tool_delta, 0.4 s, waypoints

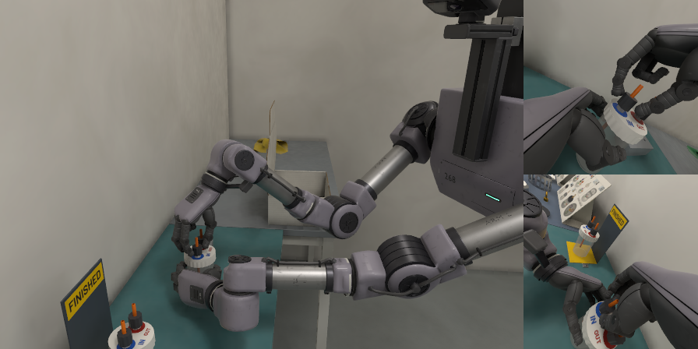R -148 452 775, 0 100 0, -78 0 -62, 26, tips 14 26 124, 22 68 126, 5 67 125, -12 42 61, -27 39 56. L -145 521 794, 1 28 96, 100 1 -1, 56, tips 15 -13 124, 24 -84 125, 5 -85 125, -14 -84 121, -34 -77 109. Base. Camera 594, 0 33 94, 100 0 0

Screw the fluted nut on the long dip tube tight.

R499499500501501405499t500499500i500500500m500500500r500499505l500499504 L496502501500500499485t507441473i499534492m499521495r497509499l500500500 B500500500
